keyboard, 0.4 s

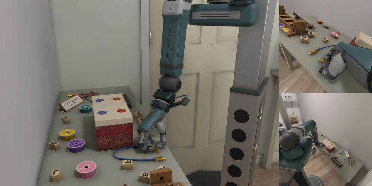R 41 443 709, 16 94 -30, -89 0 -46, 2, tips 18 34 106, 19 57 107, 6 44 69. Base. Camera 1241, -1 32 95, 100 2 0

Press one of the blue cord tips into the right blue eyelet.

> a1 w2 z2 thumb 0 -2 0 index 0 2 0
